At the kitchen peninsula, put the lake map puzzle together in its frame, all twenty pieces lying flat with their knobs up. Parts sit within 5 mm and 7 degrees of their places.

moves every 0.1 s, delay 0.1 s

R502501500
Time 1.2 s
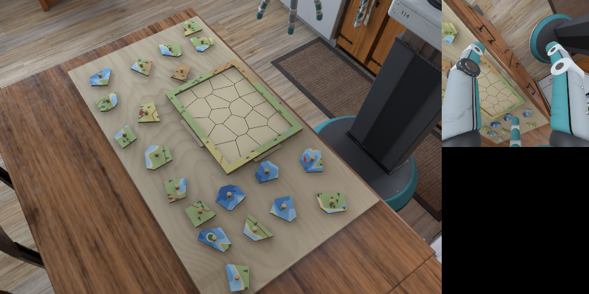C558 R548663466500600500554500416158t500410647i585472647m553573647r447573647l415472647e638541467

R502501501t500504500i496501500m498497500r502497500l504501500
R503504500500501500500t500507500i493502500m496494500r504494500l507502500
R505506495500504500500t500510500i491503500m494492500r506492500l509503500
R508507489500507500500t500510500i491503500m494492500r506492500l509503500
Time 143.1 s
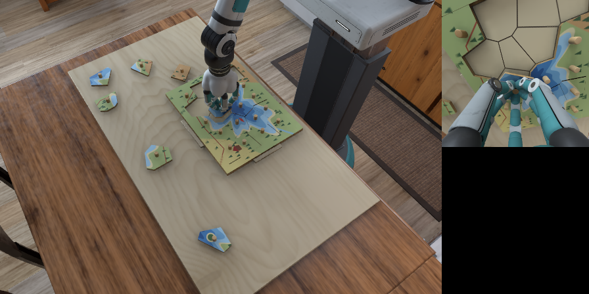C558 R496711416500600500580500440007t500488646i512496647m507510647r493509647l490496647e539562451

R501503501
hold
hold
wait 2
R500500501500498500500
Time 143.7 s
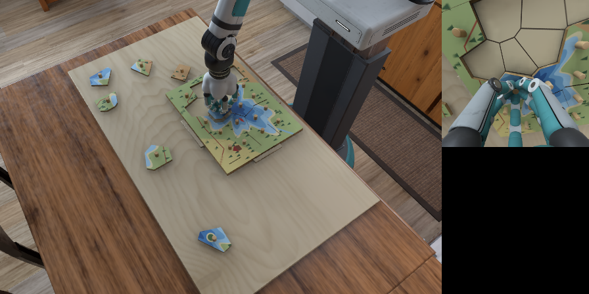C558 R496712416500600500581500441007t500488646i512496647m507510647r493509647l490496647e538563450

R499500501500497499500
R500501501
R500502501
R500503501
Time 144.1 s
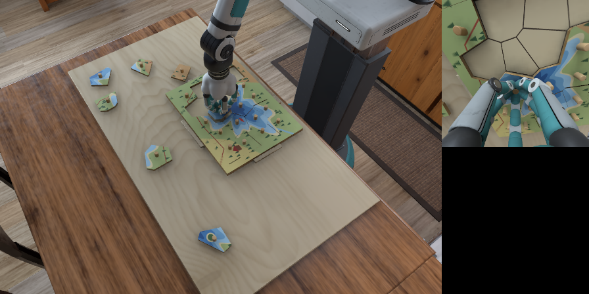C558 R496713416501600500582499443007t500488646i512496647m507510647r493509647l490496647e538564450

R500504501
R502504500
R503503499
hold
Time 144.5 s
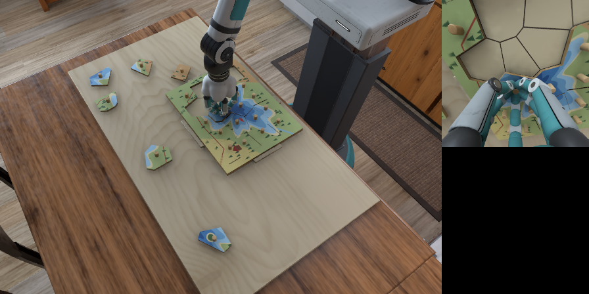C558 R496715416501600500582499443007t500488646i512496647m507510647r493509647l490496647e537565449

R501500501
hold
Rt500506497m495491495r506491494l510504494
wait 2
R500500502t500503498i495502497m497496497r503496497l505502497
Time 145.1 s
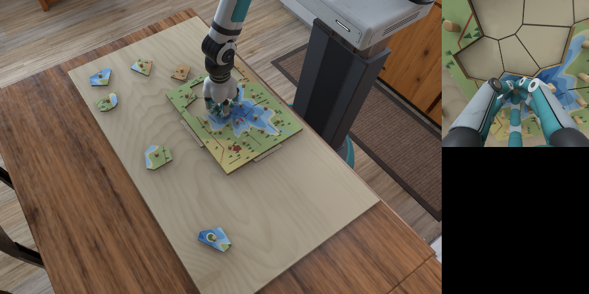C558 R497715415500600500582499443007t500488647i512496647m507509647r493509647l490496647e537565449

Rt500501500i499500500m499500500r501500500l501500500
Rt500499500i501500500m500501500r500501500l499500500
Rr499500500
Rt500499499i501500499m501501499r499500499l499500499
Rt500499499r499501499
Rt500495500i505498500m503504500r497504500l495498500
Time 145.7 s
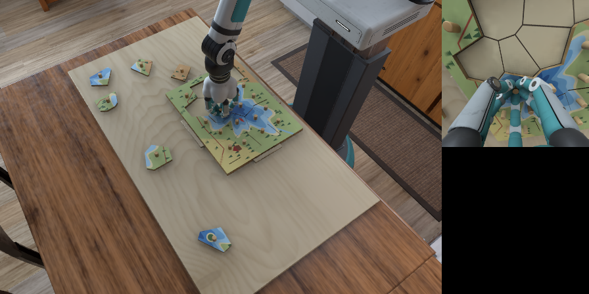C558 R497716415501600500582499443012t500486646i514496647m508512647r492511647l488496647e537565448

Rt500494500i506498500m504505500r495506500l491497500
Ri505498500m503504500r496505500
Ri502499500r498503500l496499500
R500498501
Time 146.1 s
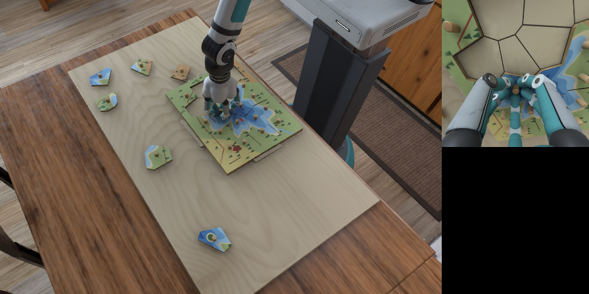C558 R497716415501600500582499443023t500481646i519494647m512516646r488516647l480493647e537565448

R500495501l501500500
R499491501
R498485500
R492482494
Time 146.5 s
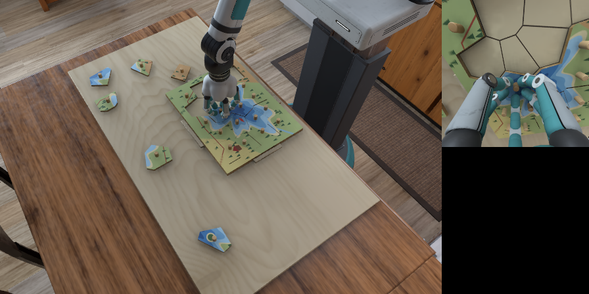C558 R496712415500600500582500443024t500480646i519494647m512516647r488516647l481494647e538563450

R481482485
R469486476
R458490468500501500500
R453493463
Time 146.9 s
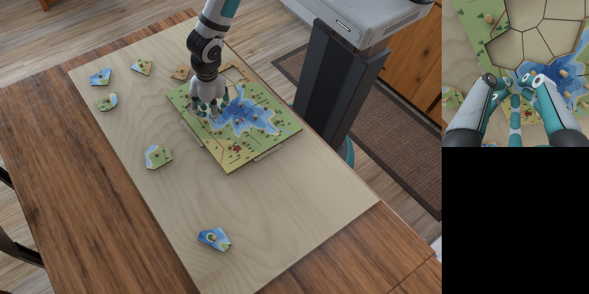C558 R483706405500600500582500443024t500480646i519494647m512516647r488516647l481494647e536567447

R452496462500501500500
R454500463
R456504465499501501500
R459506468
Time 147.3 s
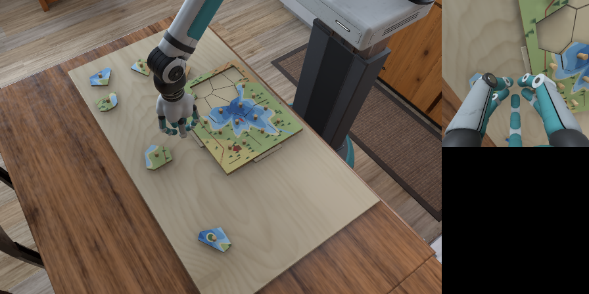C558 R465706390501600501581499442024t500480646i519494647m512516647r488516647l481494647e529579442

R464510472499501501500
R471514477
R483517487
R493516495
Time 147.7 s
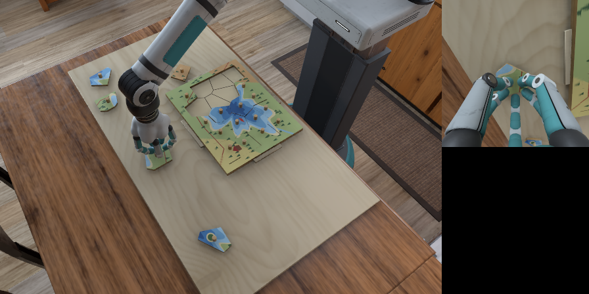C558 R450711378501600500581500441024t500480646i519494647m512516647r488516647l481494647e521600436

R498511500
R500507501
hold
R500501501
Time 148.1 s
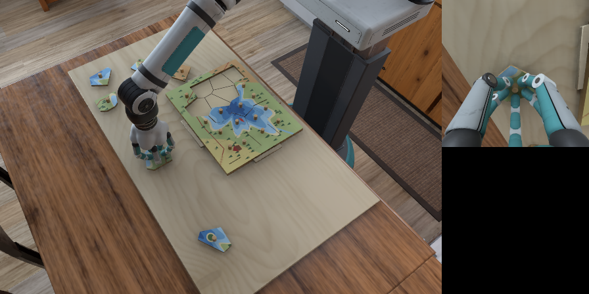C558 R449717377500600500581500441024t500480646i519494647m512516647r488516647l481494647e520607435

hold
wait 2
R501499502t500503500i496501500m498497500r502497500l504502500
Rt500504500i495501500m497496500r503496500l505502500
Rt500504500i495502500m497496500r503496500l505502500
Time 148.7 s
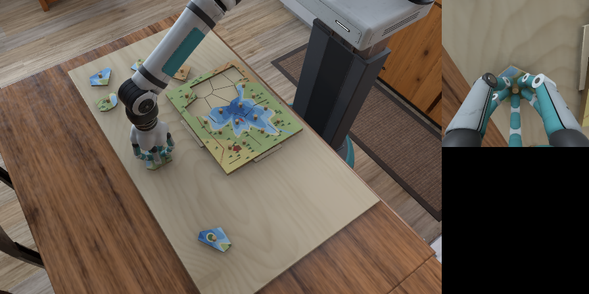C558 R449717377500600500581500441021t500482646i517494647m511515647r489515647l482494647e520607435

R500499501t500504501i495502500m497496500r503495500l506502500
Rt500504501i495502500m497496500r503495500l506502500
Rt500505500i495502500m497496500r503495500l506502500
Rt500506499i499500499m497495499r504495499l502501499
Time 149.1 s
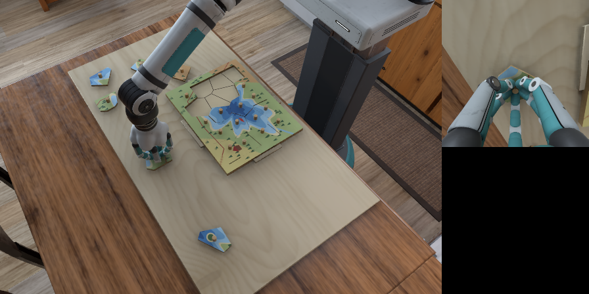C558 R449717377500600500581500441011t500487647i513496648m508511647r492510647l488496648e520607435

Rt500503498i496501497m498497498r503497498l505502497
Rt500506496i491503494m495493495r505493494l510503494
Rt500507495i488504493m493491493r507491493l512504493
R501496502i489503494m494492494
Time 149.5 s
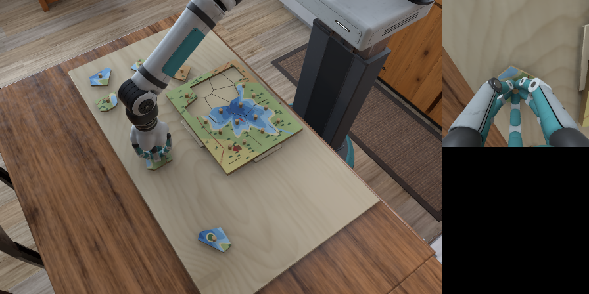C558 R449717377500600500581500441007t500488647i512496647m507510647r493509647l489497647e520608435

R501492502r506492494
R501486503500502500500i490503495l511503494
R502482505500506500500
R506480510500517500500
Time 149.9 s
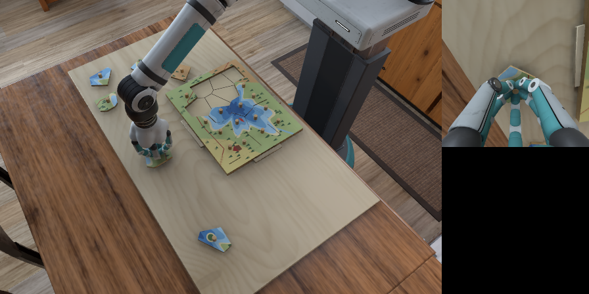C558 R450712378500600500578500438007t500488646i512496647m507509647r493509647l489497647e521603435

R511481516500528500500
R514484520500535500500
R515487523500540499500
R515491524500542499500
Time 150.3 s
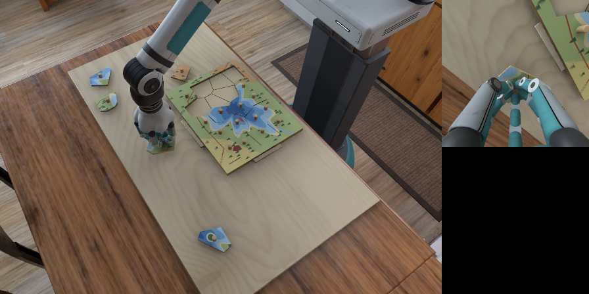C558 R455705386500600500538500407007t500488646i512496647m507509647r493509647l489497647e524589440

R515493524500543500500
R516494524501543500500
R516494524501543499500
R516496524500543499500
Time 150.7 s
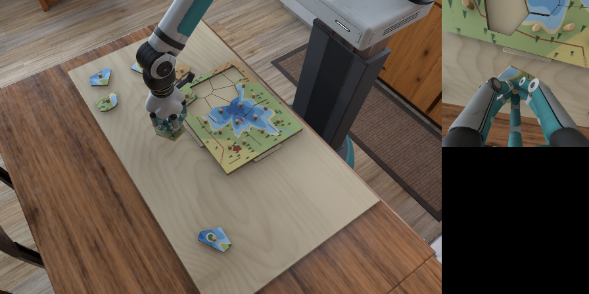C558 R462703396500600500473500404007t500488646i512496647m507509647r493509647l489497647e527579444

R515497523500543500500
R516498523500542500500
R516499524500542500500
R516501524500543500500
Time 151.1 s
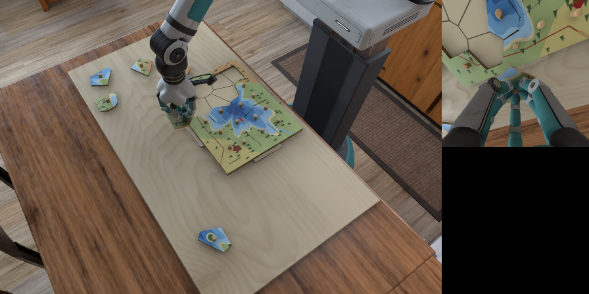C558 R469703405500600500420500440007t500488646i512496647m507509647r493509647l489497647e530571449

R516502524500543500500
R515503523500542499500
R515505523500542499500
R514508522501538500500
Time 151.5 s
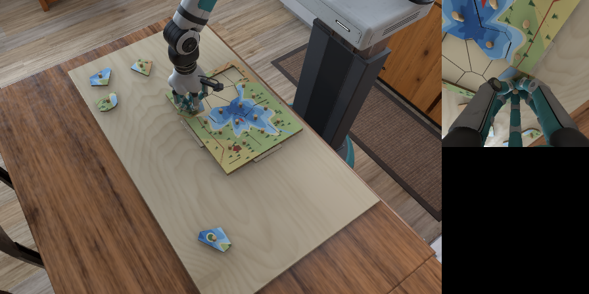C558 R476705415500600500400500500007t500488646i512496647m507509647r493509647l489497647e533566453

R512510519501533500500r505492495l511502494
R509512513500523500500
R506514508500514500500
R503511504500507500500
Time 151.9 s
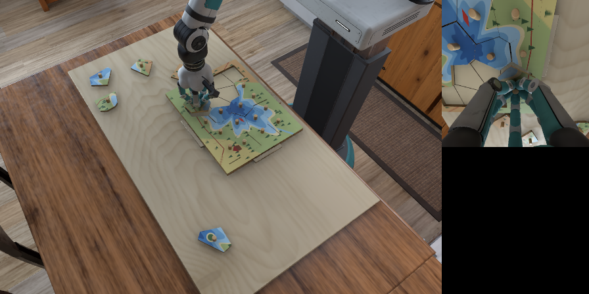C558 R479710421500600501407500537007t500488646i512496647m507509647r493509647l489496647e532567454

R501507502
R501504502
hold
hold
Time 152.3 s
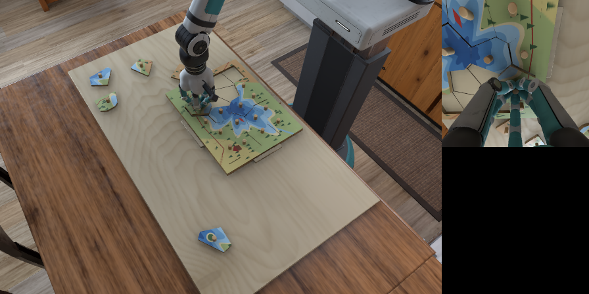C558 R480713421500600501408500538007t500488646i512496647m507509647r493509647l489496647e531568453

R500499501
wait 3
R499497501498502496500
R497496501496503491500
R496496501496502489500
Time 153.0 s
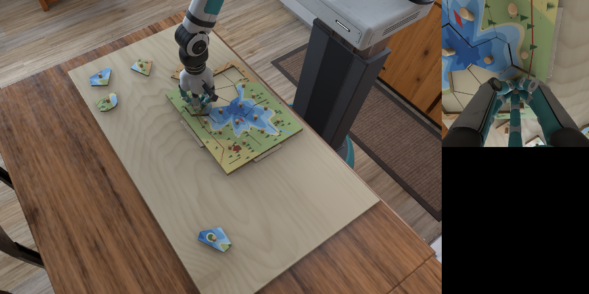C558 R479712421504600499408505540007t500488646i512496647m507509647r493509647l489496647e529569455

R498497501497501489500
R500500501498500493500
R501503501
R499503502
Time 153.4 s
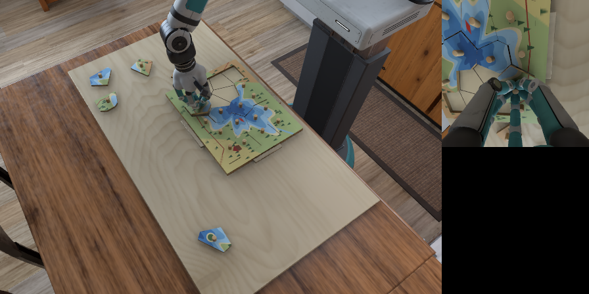C558 R479712421517598495410518540007t500488646i512496647m507509647r493509647l489496647e525572456

R497501503
R497501502
R499503501500500502500
R501503500501500506500
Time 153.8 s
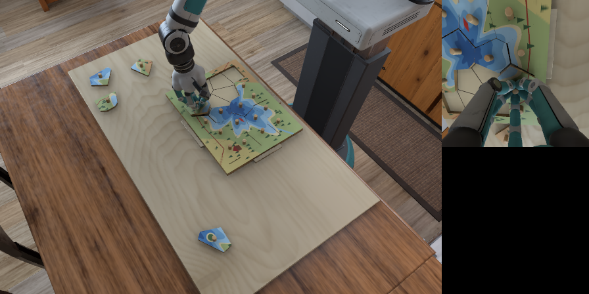C558 R478713421517598495410517540007t500488647i511496647m507509646r493509646l489496647e525573455

R502503500502500509500
R503503500503500511500
R503503500503500510500
R502502500502500506500
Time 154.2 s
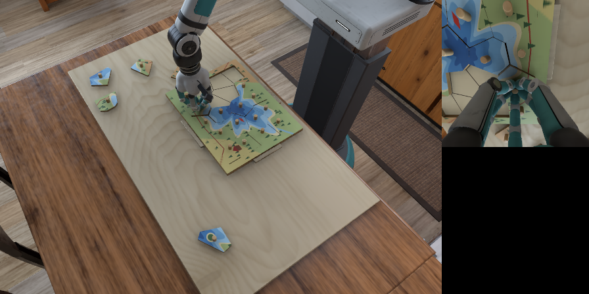C558 R479715421506600498409506541007t500487647i511496647m507509646r493508646l489496647e528571454

hold
hold
R500500501t500505498i492503496m496494496r504495497l509502495
Rt500502500i497501499m499498499r501498499l503501499
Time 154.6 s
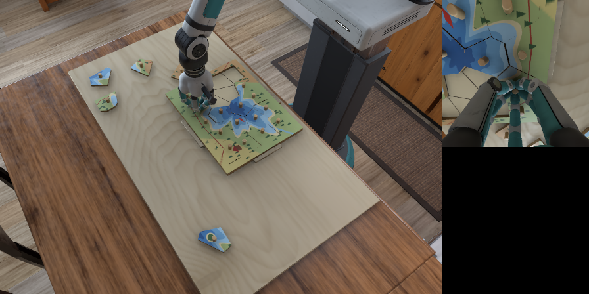C558 R479716421500600500409500541009t500487647i512496647m508510647r492510647l489496648e529570453

R501500501t500499500i501500500m500501500r500501500l499500500
hold
Rt500499499m500500499r500500499
Rt500499500i501500500m501500500r499500500l499499500
Rt500497500i503499500m502502500r498502500l497498500
Rt500494500i507497500m505506500r495506500l491497500
Ri508497499m504505500l490497499
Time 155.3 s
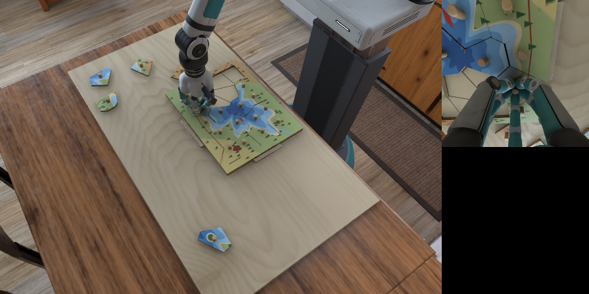C558 R479716421500600500409500541013t500484647i514495647m509511647r491511647l487495647e529570453

Ri508497499m502504500r497505500l491497499
Ri503499500r499502500l496499500
R500496501i500500501l501501500
R500492500i498501501r500501500l503501501
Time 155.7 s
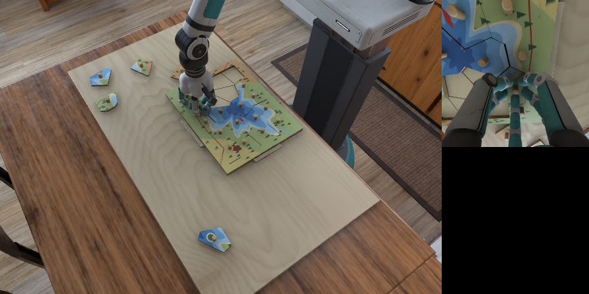C558 R479715421500600500409500541024t500480647i521493647m511516646r488516646l478493646e529570453

R501487498i498501500
R502484492500498501500
R503484477499494502500
R505486463499491502500
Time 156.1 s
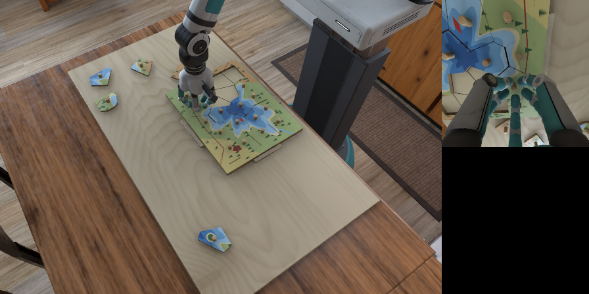C558 R480709416499600499407499537024t500480647i519494647m511516646r488516646l481494647e533567452

R507489453499489502500
R508492448499488502500
R508494446499488503500
R508495446498488503500
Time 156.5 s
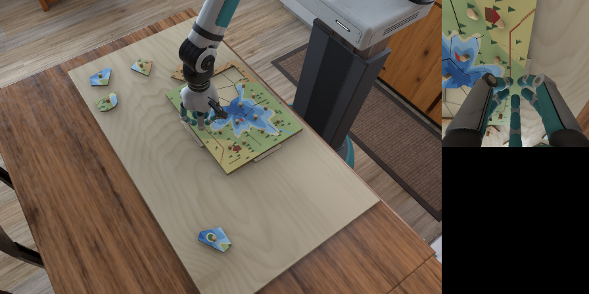C558 R482706393495600498402496520024t500480647i519494647m511516646r488516646l481494647e537569443

R508497446498488503500
R507497447498487503500
R507498446497487502500
R507499446497488502500
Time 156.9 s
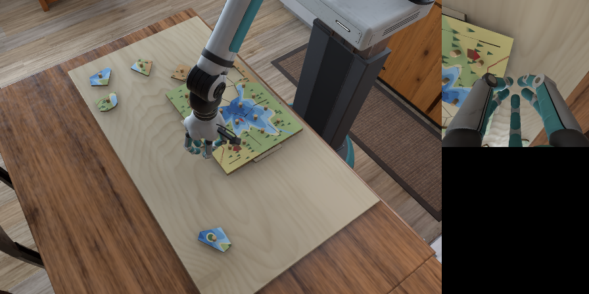C558 R486705368492600494400492501024t500480647i519494647m511516646r488516646l481494647e540577432

R507500447497488503500
R508501447497487503500
R508502447497487502500
R507503446497488502500
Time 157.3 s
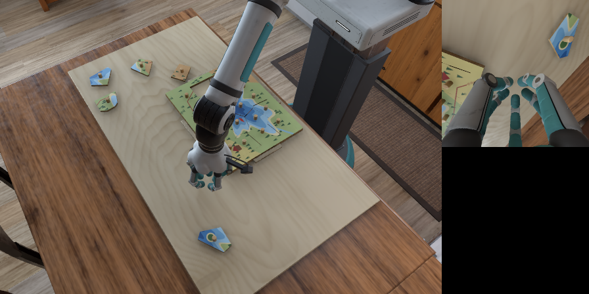C558 R488706347490599490402489485024t500480647i519494647m511516646r488516646l481494647e542585425

R507504447497488502500
R507506450497488502500
R506507458497490502500
R504509467497492502500
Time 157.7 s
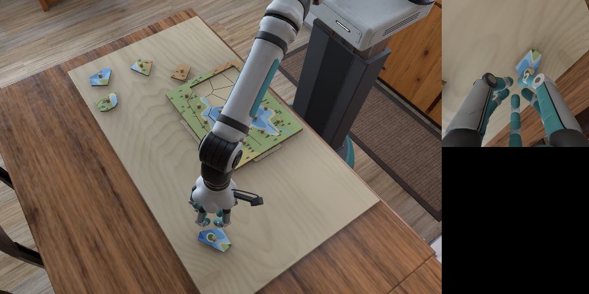C558 R491709321490598485407485466024t500480647i519494647m511516646r488517646l481494647e545609414

R503511478497494501500
R501514489
R500512496499499500500
R501509500
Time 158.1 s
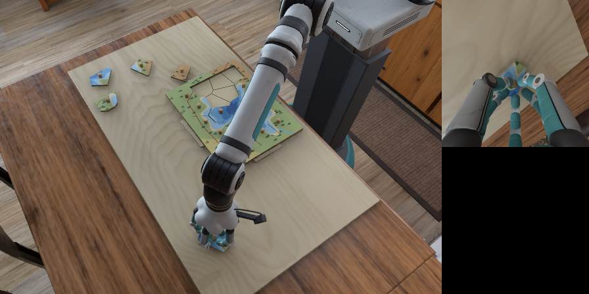C558 R492715314490598482409484461024t500480647i519494647m511516646r488517646l481494647e545624411

R501504502
hold
R501499502
hold
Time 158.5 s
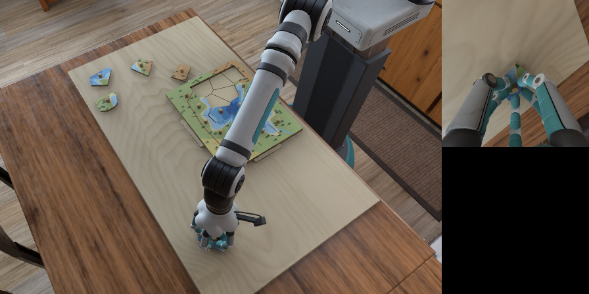C558 R492716314490598482409484461024t500480647i519494647m511516646r488517646l481494647e545625411

hold
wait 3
R501498504
hold
hold
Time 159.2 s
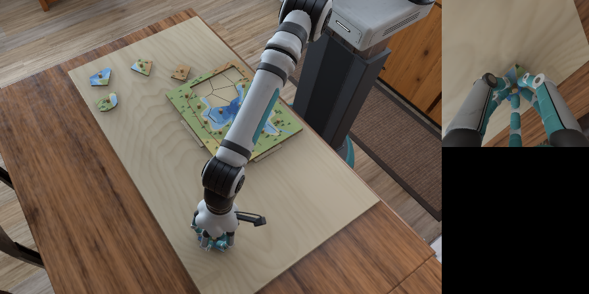C558 R492716314490598482409484461024t500480647i519494647m511516646r488517646l481494647e545624411

hold
R500499502t500503500i498501500m499498500r501498500l503501500
R500500502t500505500i495502500m498496500r503496500l505502500
Rt500505500m497496500l506502500
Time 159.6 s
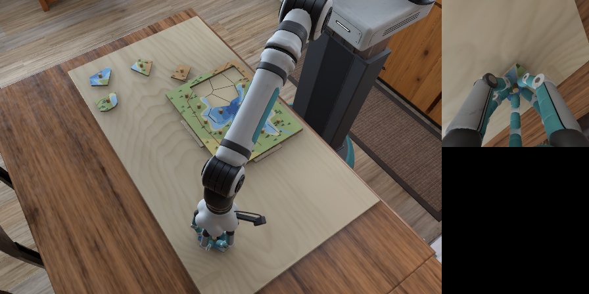C558 R492716314490598482409484461020t500483647i518494647m511515647r489515647l483495647e545624411

R501499502t500505500i495502500m497496500r503496500l505502500
Rt500505500i495502500m497496500r503496500l506502500
Rt500505500i495502500m497496500r503496500l506502500
Rt500500499r503496500l506502500
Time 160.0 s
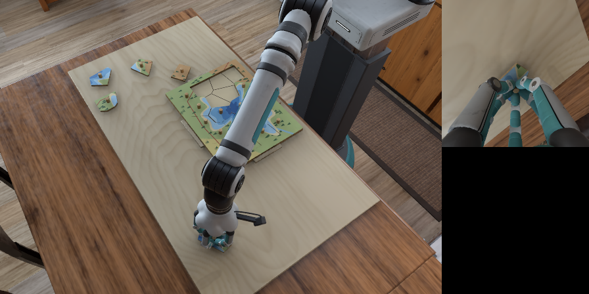C558 R492716314490598482409484461010t500488647i513496648m508511647r492511647l489497648e545624411

Rt500499499i499500499m500500499r503495500l501500499
Rr504494499
Rt500504499i493502497m496494497r503495497l508503496
R501496502t500508497i488504494m493490495r505492493l512504494
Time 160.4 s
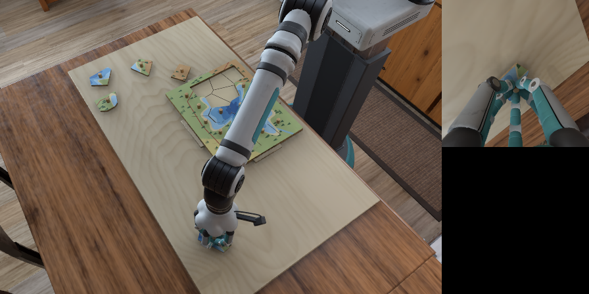C558 R492716314490598482409484461010t500487647i514496648m508512647r494509649l489496648e545624411

R501492502t500508496i487504493m492490494r506491492l513505493
R501486504500498500500i487504493l513504493
R501483509500495500500r506492494
R500482518500488500500r505492495l513505493
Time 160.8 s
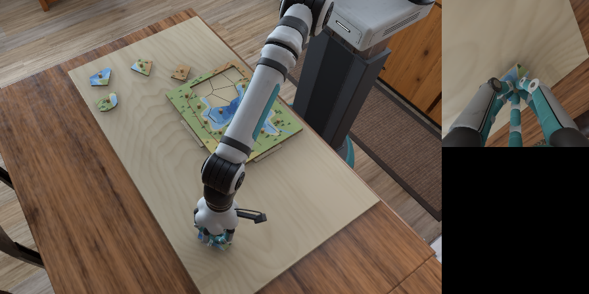C558 R492713315491598482410484459007t500488646i512496648m507510647r494509647l490496648e545621412

R500484528500481500500
R500485536500475500500
R500487543500469500500
R500489548501465500500
